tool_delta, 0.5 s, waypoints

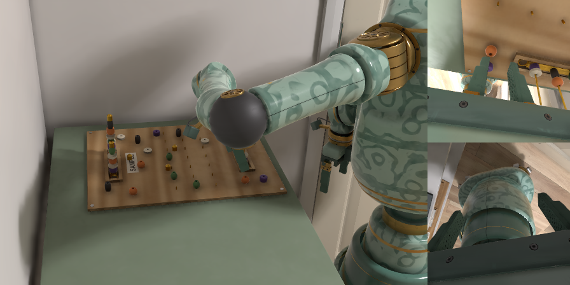R 360 868 1314, 0 100 0, 59 0 81, 110. L 86 685 1096, 33 94 8, -19 -1 98, 29. Base. Camera 1583, 2 50 86, 100 -3 0

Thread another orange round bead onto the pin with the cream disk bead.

R500500500 L499486507501500500500 B500500500
